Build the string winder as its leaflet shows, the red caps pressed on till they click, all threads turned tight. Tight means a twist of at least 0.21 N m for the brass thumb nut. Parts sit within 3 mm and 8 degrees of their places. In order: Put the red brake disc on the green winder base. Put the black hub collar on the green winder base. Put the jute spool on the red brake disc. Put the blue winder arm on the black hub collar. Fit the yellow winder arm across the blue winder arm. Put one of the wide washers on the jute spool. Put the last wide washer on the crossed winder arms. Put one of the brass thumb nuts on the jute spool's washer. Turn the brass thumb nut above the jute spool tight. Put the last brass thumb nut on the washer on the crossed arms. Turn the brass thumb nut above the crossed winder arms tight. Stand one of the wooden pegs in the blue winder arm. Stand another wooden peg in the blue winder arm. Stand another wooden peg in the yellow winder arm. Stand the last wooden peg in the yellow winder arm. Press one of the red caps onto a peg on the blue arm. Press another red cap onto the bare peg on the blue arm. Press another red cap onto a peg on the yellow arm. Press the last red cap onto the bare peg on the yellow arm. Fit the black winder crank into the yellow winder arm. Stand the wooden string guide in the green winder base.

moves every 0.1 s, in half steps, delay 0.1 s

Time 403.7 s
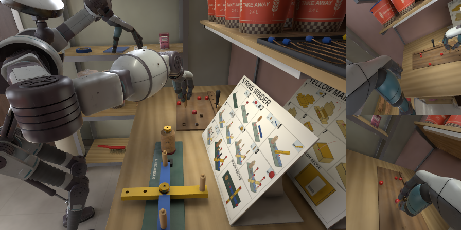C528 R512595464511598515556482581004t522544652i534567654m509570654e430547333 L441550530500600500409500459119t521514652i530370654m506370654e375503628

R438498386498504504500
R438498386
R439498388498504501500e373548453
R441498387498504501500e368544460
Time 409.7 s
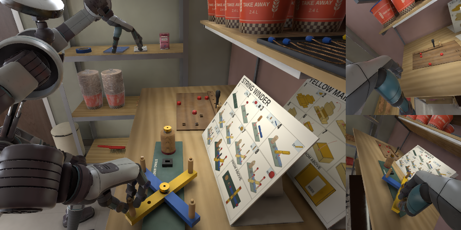C528 R477602329513598512570483569005t522543652i534568654m509570654e347582320 L441550530500600500409500459119t521514652i530370654m506370654e375503627

Ri500501500
Rt500499500i500502500m500501500
Rt500499500m500502500
Rt500495500i500506500m500506500
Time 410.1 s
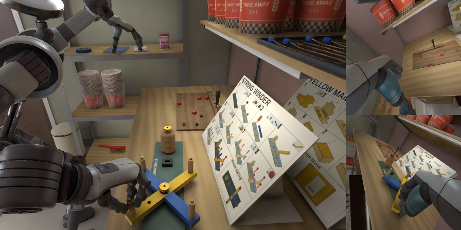C528 R477602329513598512570483569008t522542653i534570655m509572654e347582320 L441550530500600500409500459119t521514652i530370654m506370654e375503627

Rt500490500i501514499m500512500
Rt500489501i500514500
Rt500493500
Rt500498500
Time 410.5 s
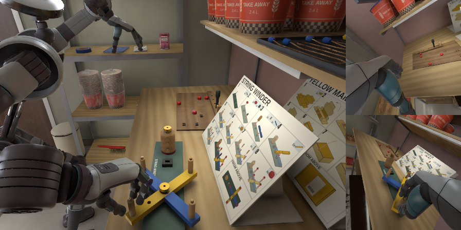C528 R477602329513598512570483569030t521532653i535583654m509583654e347582320 L441550530500600500409500459119t521514652i530370654m506370654e375503627

Ri499500500
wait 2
R500494500
R500486500498500501500e502486496
R500474500
